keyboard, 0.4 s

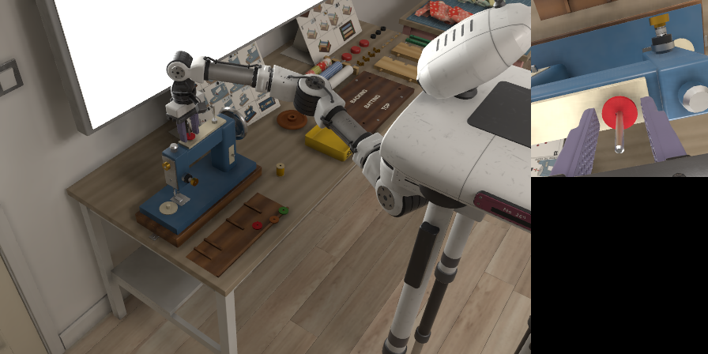R -221 988 1302, 3 100 -2, -60 0 -80, 40. Base. Camera 1266, 0 66 75, 100 0 0

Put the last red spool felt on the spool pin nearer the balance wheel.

> d13 r34 s7 q1 z6
